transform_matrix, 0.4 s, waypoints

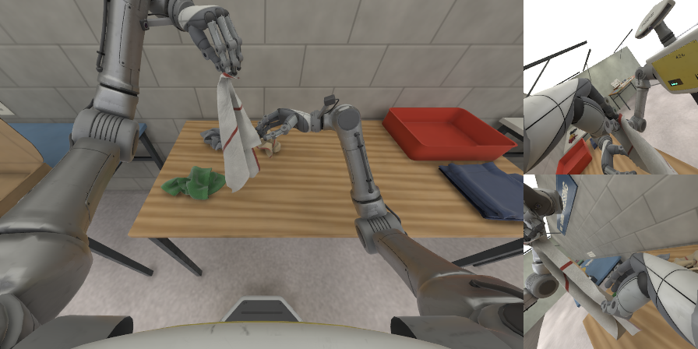R 590 -6 299, -47 83 -31, 87 49 0, 26, tips 15 30 134, 24 72 136, 7 73 136, -11 73 131. L 576 75 482, -33 -47 -82, 47 67 -57, 0, tips 17 -39 135, 25 -54 136, 9 -55 137, -12 -51 131. Base. Head 0 49. Camera 135 0 623, 66 0 -75, 0 -100 0
right matrix: -0.149 0.871 -0.468 0.590 0.270 0.491 0.828 -0.006 0.951 -0.002 -0.308 0.299; gripper: 0.026; thumb: 0.015 0.030 0.134; index: 0.024 0.072 0.136; middle: 0.007 0.073 0.136; ring: -0.011 0.073 0.131
left matrix: -0.817 0.471 -0.333 0.576 0.577 0.669 -0.469 0.075 0.002 -0.575 -0.818 0.482; gripper: 0.000; thumb: 0.017 -0.039 0.135; index: 0.025 -0.054 0.136; middle: 0.009 -0.055 0.137; ring: -0.012 -0.051 0.131
base: 0.000 0.000 0.000
head: 0.001 0.848

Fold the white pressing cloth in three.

right matrix: -0.150 0.870 -0.469 0.581 0.270 0.492 0.828 0.009 0.951 -0.003 -0.308 0.294; gripper: 0.027
left matrix: -0.817 0.471 -0.333 0.576 0.577 0.669 -0.469 0.075 0.001 -0.575 -0.818 0.482; thumb: 0.021 -0.077 0.117; index: 0.019 -0.032 0.124; middle: 0.005 -0.041 0.130; ring: -0.012 -0.052 0.131
